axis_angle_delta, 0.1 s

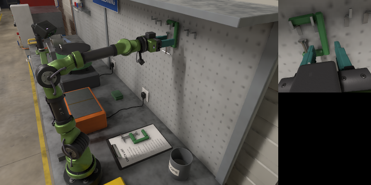R 494 86 562, 100 0 -1, 0 -100 0, 46. Camera -38 -599 826, 41 73 -54, 88 -48 1

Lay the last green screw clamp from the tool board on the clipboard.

position: 2.4 -0.1 0.3; rotation: 0.96 -0.28 0.10 0.1
